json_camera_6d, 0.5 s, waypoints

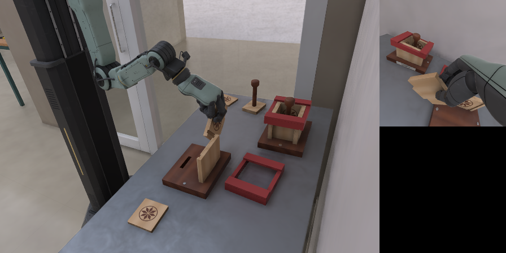R 81 -38 933, 25 72 65, 82 21 -54, 8, tips 20 41 148, 32 68 150, 8 69 150, -14 52 67. Base. Camera 635, -9 -83 -54
{"arm": {"position": [0.081, -0.038, 0.933], "rotation": [0.521, -0.665, 0.536, 0.818, 0.208, -0.537], "gripper": 0.008, "thumb": [0.020, 0.041, 0.148], "index": [0.032, 0.068, 0.150], "middle": [0.008, 0.069, 0.150], "ring": [-0.014, 0.052, 0.067]}, "base": [0.000, 0.000, 0.000]}

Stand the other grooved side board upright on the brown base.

{"arm": {"position": [0.005, -0.008, 0.889], "rotation": [0.494, -0.193, 0.848, 0.867, 0.186, -0.463], "gripper": 0.000, "thumb": [0.023, 0.071, 0.136], "index": [0.027, 0.052, 0.144], "middle": [0.007, 0.055, 0.143], "ring": [-0.014, 0.052, 0.067]}, "base": [0.000, 0.000, 0.000]}
